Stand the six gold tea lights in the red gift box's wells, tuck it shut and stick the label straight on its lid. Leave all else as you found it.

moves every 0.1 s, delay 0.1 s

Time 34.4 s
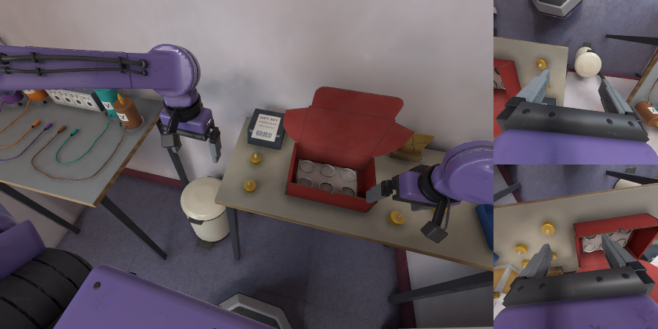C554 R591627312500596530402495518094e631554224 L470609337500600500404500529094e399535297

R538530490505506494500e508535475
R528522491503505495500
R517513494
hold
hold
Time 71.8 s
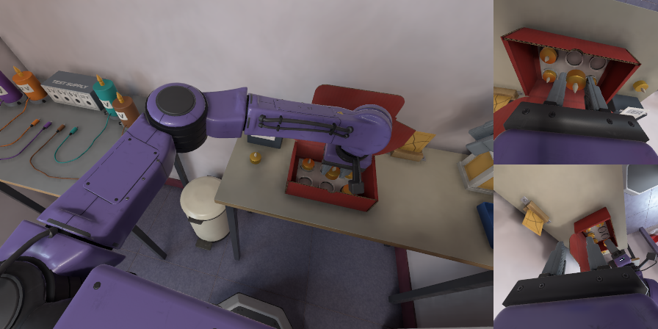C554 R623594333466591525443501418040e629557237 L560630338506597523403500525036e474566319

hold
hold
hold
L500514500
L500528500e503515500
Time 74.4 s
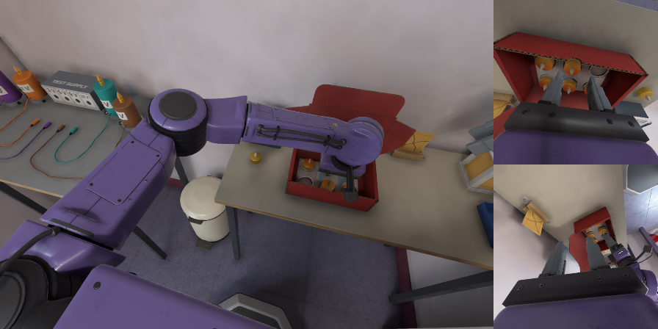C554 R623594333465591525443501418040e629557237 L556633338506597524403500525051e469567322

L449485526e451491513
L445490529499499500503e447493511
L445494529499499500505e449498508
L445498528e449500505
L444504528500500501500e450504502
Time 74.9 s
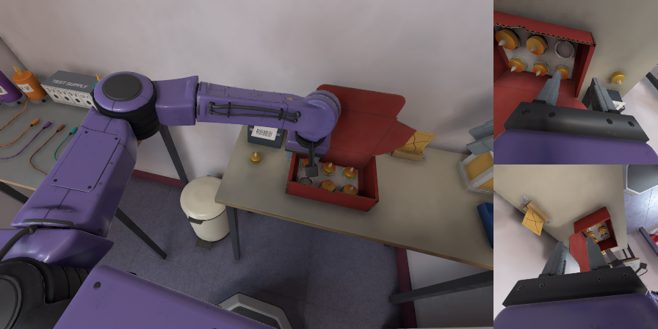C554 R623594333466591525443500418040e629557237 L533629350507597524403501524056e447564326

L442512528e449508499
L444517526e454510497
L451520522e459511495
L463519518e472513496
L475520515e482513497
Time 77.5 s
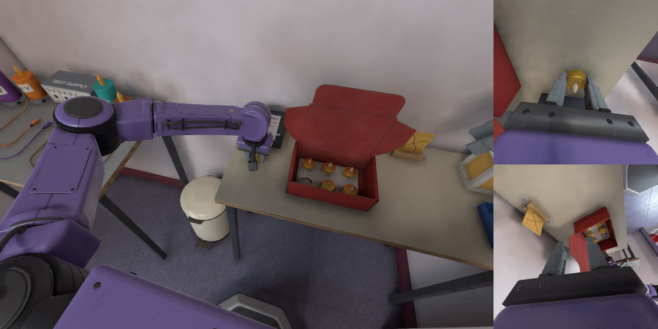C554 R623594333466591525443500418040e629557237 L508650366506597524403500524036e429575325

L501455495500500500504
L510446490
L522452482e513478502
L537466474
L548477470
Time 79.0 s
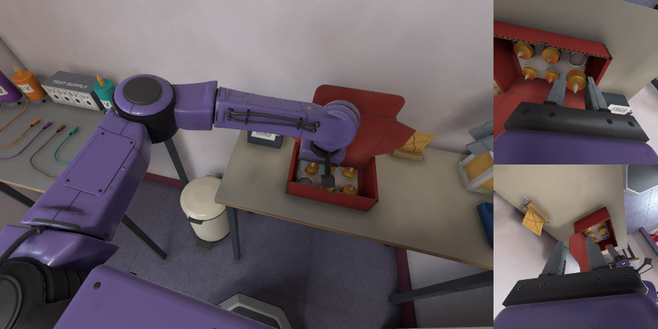C554 R623594333466591525443501418040e629557237 L546630342506597524403500524036e460564324

hold
L500514501
L500528501
L500539501e503522501
L501537501
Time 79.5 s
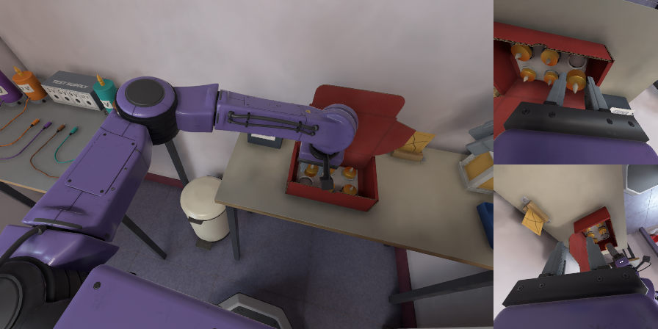C554 R623594333466591525443501418040e629557237 L546636342505597523403500524036e461568324

L500530500
L500522500
L500515500
L500513500
L500509500
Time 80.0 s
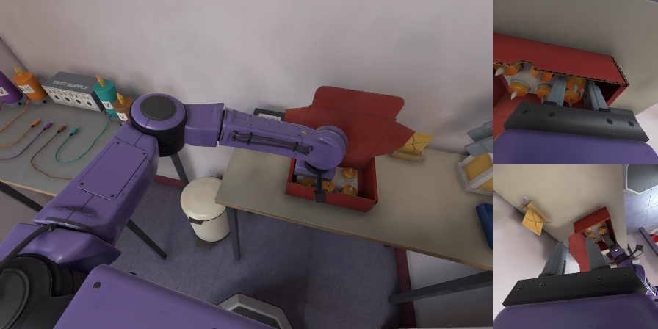C554 R623595333466591524443501418040e629557237 L546648342506597524403500524036e462574324

hold
hold
hold
L500500500500500500510
hold
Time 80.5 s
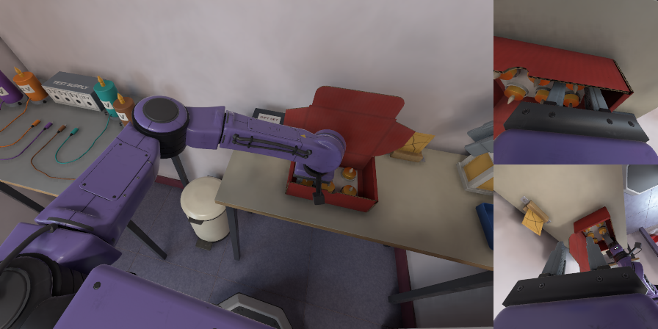C554 R623595333466591525443501418040e630557237 L546650342506597524403500524039e462575324

hold
hold
L499487500
L499465500e496481501
L497446503500501500500e489474502
L493441506500503499500
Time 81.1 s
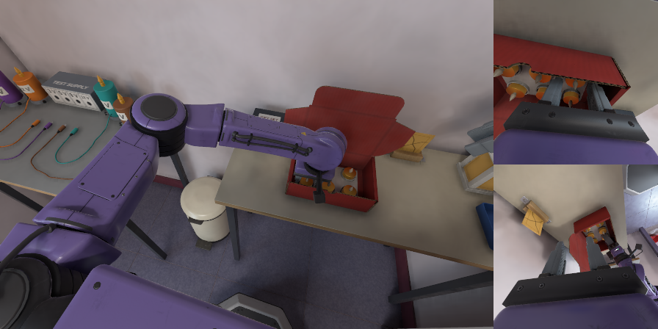C554 R623595333466591524443500418040e629557237 L546643342506597524403500524046e461570324

L489450510500508499500
L486463514501515498500
L484473517501521498500e469497503
L482478519502523497500e465504503
L479481520502524497497e465510503
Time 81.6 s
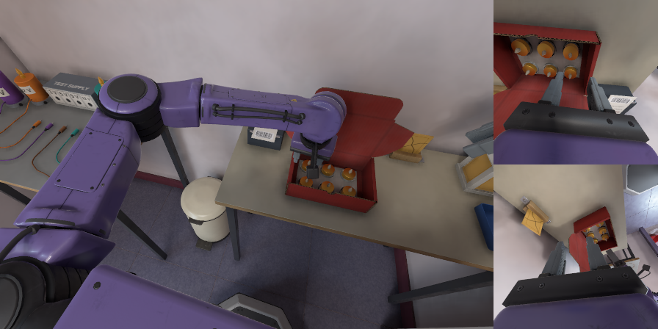C554 R623596333466591524443500418040e629558237 L541625347513596523409502542046e449565326

L478481521502524496500
L477482521502524497500
L478483521502524497500
L479482520502524497500
L480483520502524496500e475508497
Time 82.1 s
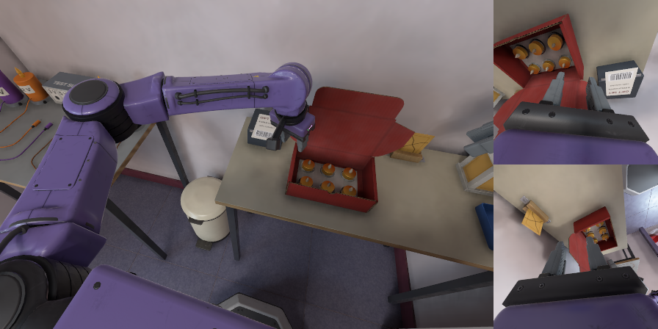C554 R623596333466591525443501418040e630557237 L531617356525595519431504572043e435568326

L481484519501524496497e479509497
L482485518501524497497e483510497
L485486517502524497500e488509498
L487487515502524497500
R494503508499496498500 L488488515502524497500
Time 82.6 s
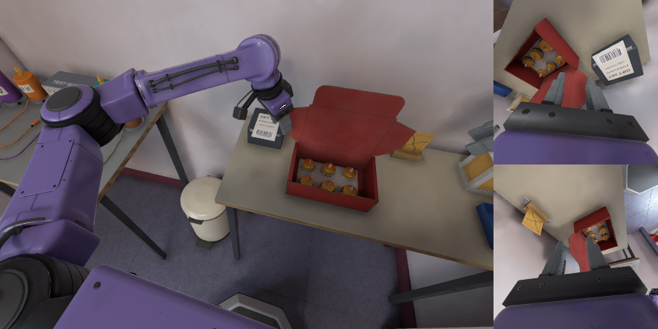C554 R623595333466591525443501418040e630557237 L524610364536593510461505592040e428571324

R484507524497491494500 L487487517502524497500
R475509536495485491500 L490487519502524496500
R472509539494482489500 L495490521502524496500e512505503
R473507535494482489500 L503493519502524496500e522505505
R475506532495482489500 L511496514502523497500e529506505
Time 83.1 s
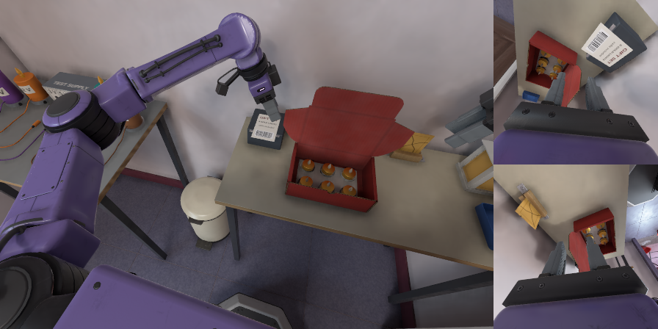C554 R616598344471595514458500409040e621554255 L520605371542591498497504600040e431573325

R479504527496485490500 L514498509502520497500e527503504
R484503521497489492500 L511500506502515498500
R490502513498493495500 L506500504501509499500
R495500507
hold
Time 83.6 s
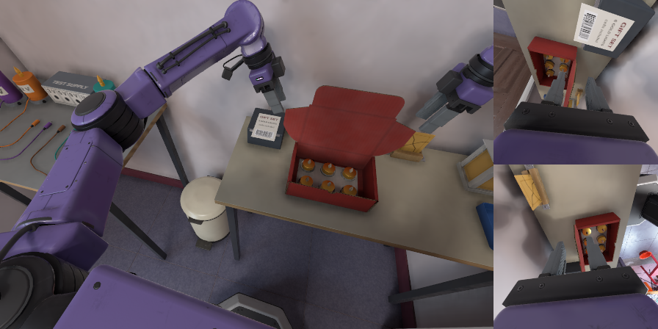C554 R608599353481598503475499403040e609554268 L524604375544589489522502598040e440573326

hold
L500500500
hold
hold
R498509499500501500500 L504508499500502500500
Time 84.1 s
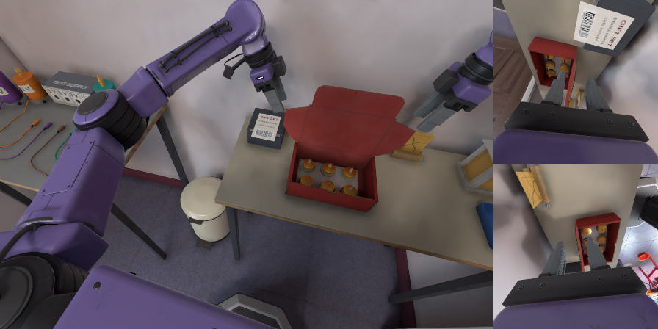C554 R608599354481598504476499403040e609554269 L524604375544589489522502598040e439573326

R496518498500502500500 L507516497500503500500
R494525498 L510522496
R495525500 L510523497
R495523501 L511522497
R496521501 L510520497
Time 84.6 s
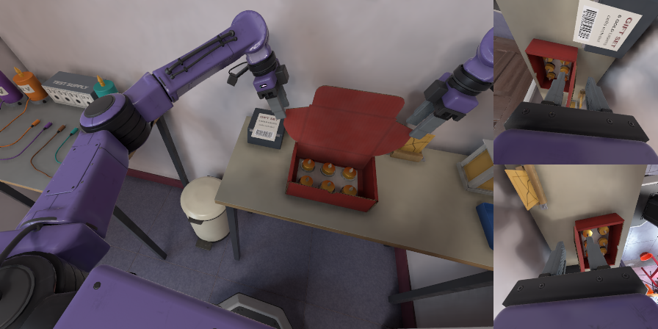C554 R606607353482598504474499403040e611557268 L527611374543589488524502597040e441576326

R497515500 L507513498
hold
hold
R499500500500500500460 L499500499500500500460
hold
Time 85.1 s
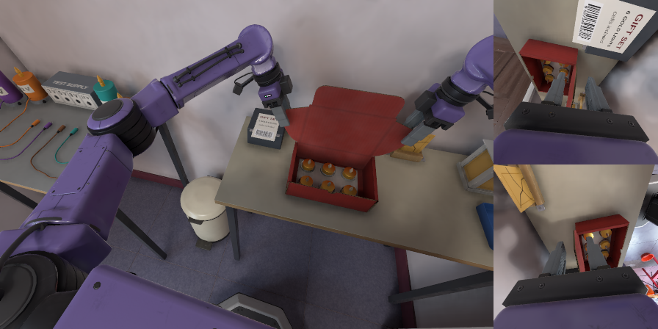C554 R605612354481598504474499403038e611558268 L529616374543589488524502597040e442577326

L500500500
hold
R500500500
hold
hold
R498500497501508500500e508500492 L500500496501492500500e489505499
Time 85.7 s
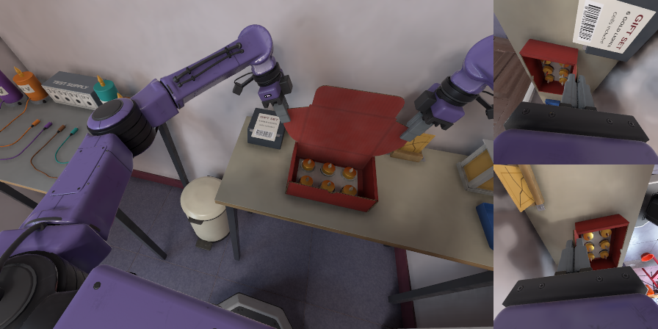C554 R605612354481598504474499403006e611558268 L529616374543589488524502597006e443577326

R497500493501516500500 L499500492501484500500
R496500491501523500500 L499500488501478499500
R495500490501524500500 L499500487501477499500
R494500491501524500500 L500500487500477500500
R494500492500524500500 L501500488500477500500e485497498
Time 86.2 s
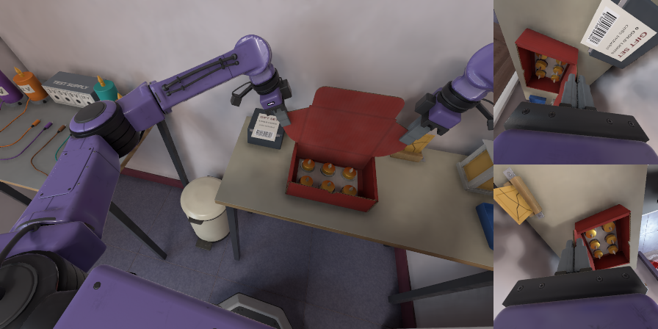C554 R604612350484598511447501415006e617555261 L529616370546589502495500600006e433578325

R493500492500524500500 L503500488500477500500
R493500493500523500500e505493490 L504500488500476500500
R492500494500523501500e504494491 L504500489500476500500
R492500494500523501500e503494493 L505500489499477501500
R491500495499524501500e501492494 L506500490499477501500
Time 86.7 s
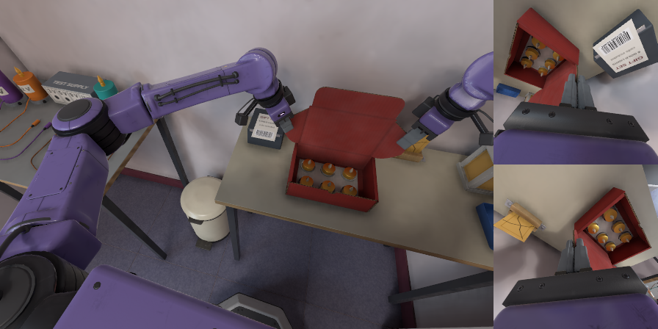C554 R601612347489598516421501439006e619552256 L529616365542589518460500592006e429575325

R491500495500523500500e500491495 L507500490499477500500
R490500496500523500500e499491497 L507500490500476500500
R490500496500523500500 L507500491500477500500
R489500496501523501500 L507500491501477500500
R489501495503523500500 L508501491503477499500
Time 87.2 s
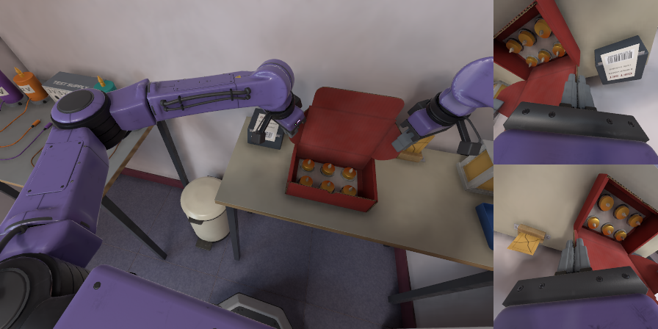C554 R597613345495598519404501471006e619548254 L532616361533589532431500572006e432571325

R489502495505523500500 L508502489504477498500e517492502
R489502494506523500500e500491492 L508503489505477498500
R489503494506522500500 L508503489506478497500
R489504494507522500500 L508504489507478497500
R489505493510521500500 L508505489509479496500
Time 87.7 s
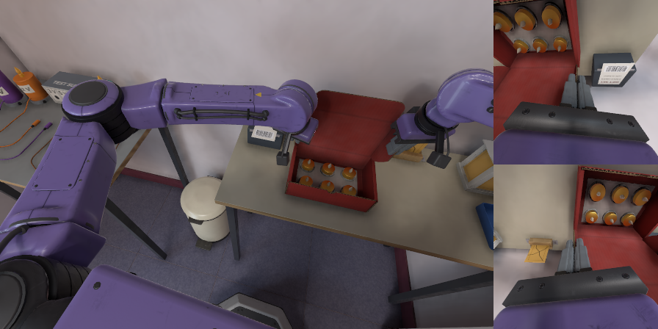C554 R593614343504596528400502505006e619543250 L535617357522585548410498544006e439567326

R489506492512519500500 L507507489510480495500
R490508490515517499500e504494487 L506509488513483494500
R491510489517514499500 L504511488516486493500
R493513488519510498500 L502513488519491492500e515507500
R494515487521505497500 L500515488520494493500
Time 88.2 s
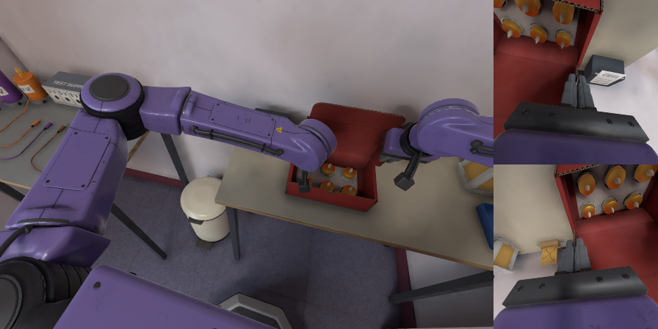C554 R589617339514587548405499530006e621541244 L537621352516570569402501521006e448565326

R495517487522502495500 L499517488521497493500
R495518487522501495500 L498518490522498494500
R496519489521500494500 L498519491522500495500e516519499
R496518490520500495500 L498517493521500495500
R497514493516499495500 L499514494516500496500
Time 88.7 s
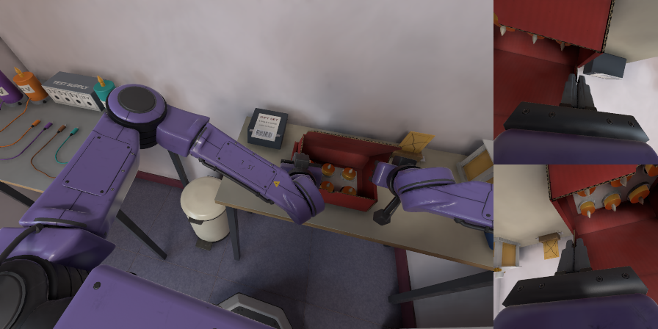C554 R587624334521566572405496531006e626548240 L537628347519543588402504519006e454571326

R498509496512499497500 L500510496511500497500
R499505498 L500505498506500499500
R500502499503500499500
hold
hold
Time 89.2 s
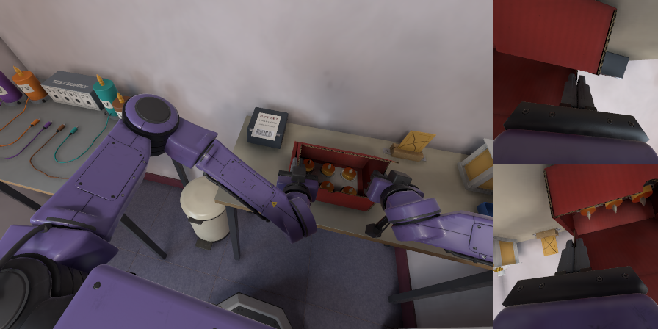C554 R587626332522557579405495530006e628553239 L537630346520533592402505520006e456575325

hold
R500500500500500500510
R500500500500500500509
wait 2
R498495494
R495487483
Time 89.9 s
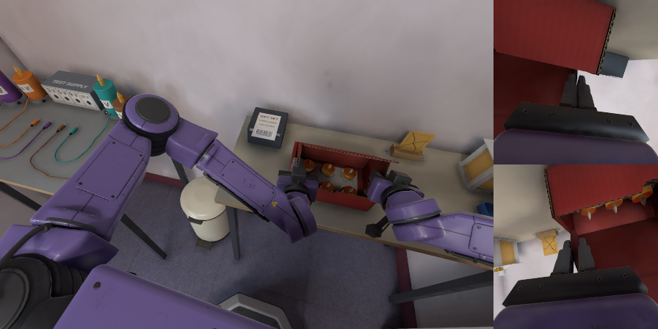C554 R587626332522557579405495530015e628553239 L537630346520533592402505520006e456575325

R494483476
R498484478
R511486487497500501497
R530482499492500503500
R542474505487498502496 L499502501503502501500
